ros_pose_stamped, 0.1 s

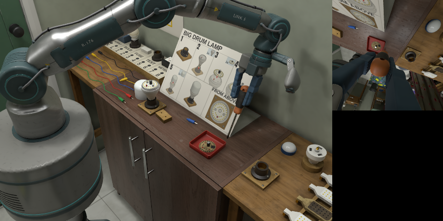R 423 -533 205, -31 15 -94, -30 -95 -5, 31. Base. Camera -466 -731 863, 69 39 -62, 46 -88 -4
pose: {position: {x: 0.4233, y: -0.5326, z: 0.2049}, orientation: {x: -0.975, y: 0.144, z: 0.164, w: 0.050}}
gripper: {position: 0.0306}
base: {forward: 0.0000, left: 0.0000, turn_left: 0.000}

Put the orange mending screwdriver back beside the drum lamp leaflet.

pose: {position: {x: 0.4192, y: -0.5600, z: 0.1741}, orientation: {x: -0.968, y: 0.181, z: 0.171, w: 0.039}}
gripper: {position: 0.0215}
base: {forward: 0.0001, left: 0.0001, turn_left: 0.000}
